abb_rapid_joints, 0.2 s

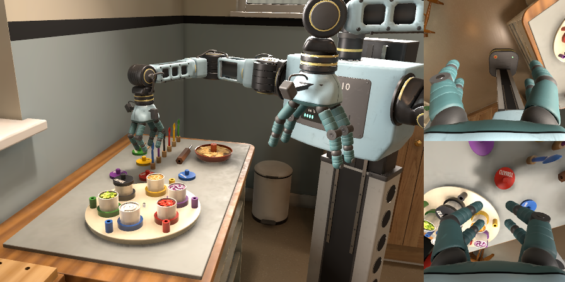R joints 94 103 -94 110 -88 89 -1, 342 -489 148, 0 6 -100, -99 -14 -1, 36, tips 19 -26 131, 19 26 131, -19 27 131, -19 -27 131. L joints 142 37 -119 106 -50 87 -33, 410 139 335, 0 0 -100, 0 -100 0, 112, tips 19 66 131, 19 -66 131, -19 -66 131, -19 66 131. Torso joints 668. Base. Camera 964 482 561, -64 -69 -33, -74 67 2
T_ROB_R: MoveAbsJ [93.8,103.1,-94.5,110.0,-87.7,89.2,-1.2], vmax, fine, tool0;
T_ROB_R: g_MoveTo 36.3;
T_ROB_R: Set_thumb [18.5,-26.3,131.1];
T_ROB_R: Set_index [18.6,26.2,131.0];
T_ROB_R: Set_middle [-18.6,26.6,130.8];
T_ROB_R: Set_ring [-18.6,-26.6,130.8];
T_ROB_L: MoveAbsJ [142.1,37.4,-118.7,105.6,-50.3,87.4,-33.3], vmax, fine, tool0;
T_ROB_L: g_MoveTo 111.7;
T_ROB_L: Set_thumb [18.6,66.1,131.0];
T_ROB_L: Set_index [18.6,-66.1,131.0];
T_ROB_L: Set_middle [-18.6,-66.1,131.0];
T_ROB_L: Set_ring [-18.6,66.1,131.0];
Set_torso [668.3];
Set_base [0.0,0.0,0.0];

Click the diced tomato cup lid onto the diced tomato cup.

T_ROB_R: MoveAbsJ [90.3,107.1,-100.1,110.9,-92.7,80.8,-4.6], vmax, fine, tool0;
T_ROB_R: g_MoveTo 36.5;
T_ROB_R: Set_thumb [18.5,-26.4,131.1];
T_ROB_R: Set_index [18.6,26.3,131.0];
T_ROB_R: Set_middle [-18.6,26.7,130.7];
T_ROB_R: Set_ring [-18.6,-26.7,130.7];
T_ROB_L: MoveAbsJ [142.1,37.3,-118.7,105.4,-50.3,87.4,-33.4], vmax, fine, tool0;
Set_base [0.0,0.1,0.0];
